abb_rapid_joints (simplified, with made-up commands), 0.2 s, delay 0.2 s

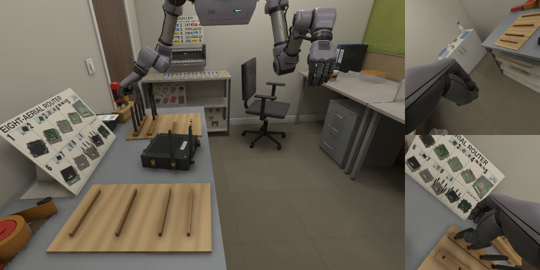R joints -23 21 123 -18 -96 85, 290 -443 1049, 1 0 -100, 20 -98 0, 31, tips 15 24 124, 23 70 125, 5 70 125, -11 40 66, -27 38 59. L joints 8 12 127 19 -97 -3, 468 280 1167, 1 0 -100, -97 25 -1, 0, tips 14 -39 124, 21 -48 125, 5 -49 125, -11 -51 122, -29 -52 109. Torso joints 676. Base. Camera 1220 -70 1366, -88 -4 -47, -3 100 -3
T_ROB_R: MoveAbsJ [-23.1,20.8,123.3,-17.9,-95.9,85.4], v10, fine, tool0;
T_ROB_R: g_MoveTo 31.4;
T_ROB_R: Set_thumb [15.1,23.6,123.9];
T_ROB_R: Set_index [22.5,70.0,125.2];
T_ROB_R: Set_middle [5.0,70.0,125.1];
T_ROB_R: Set_ring [-11.3,40.3,66.0];
T_ROB_R: Set_little [-27.1,37.9,59.1];
T_ROB_L: MoveAbsJ [7.9,12.0,127.3,19.4,-96.7,-3.3], v10, fine, tool0;
T_ROB_L: g_MoveTo 0.0;
T_ROB_L: Set_thumb [13.7,-38.6,123.7];
T_ROB_L: Set_index [20.5,-48.5,124.9];
T_ROB_L: Set_middle [5.0,-49.1,125.0];
T_ROB_L: Set_ring [-11.1,-50.5,121.6];
T_ROB_L: Set_little [-29.1,-52.1,109.5];
Set_torso [676.1];
Set_base [0.0,0.0,0.0];

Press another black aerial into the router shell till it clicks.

T_ROB_R: MoveAbsJ [-24.1,23.8,123.0,-15.6,-100.0,92.6], v60, fine, tool0;
T_ROB_R: Set_thumb [15.1,23.4,123.9];
T_ROB_R: Set_index [22.1,69.2,125.1];
T_ROB_R: Set_middle [5.0,70.2,125.1];
T_ROB_R: Set_ring [-11.3,40.2,66.0];
T_ROB_R: Set_little [-27.4,37.8,59.2];
T_ROB_L: MoveAbsJ [7.9,11.9,127.3,19.3,-96.7,-3.3], v10, fine, tool0;
T_ROB_L: Set_thumb [14.6,-41.5,122.7];
T_ROB_L: Set_index [20.5,-51.2,124.8];
T_ROB_L: Set_middle [5.0,-48.5,124.4];
T_ROB_L: Set_ring [-11.6,-51.2,121.6];
T_ROB_L: Set_little [-29.1,-51.9,109.5];
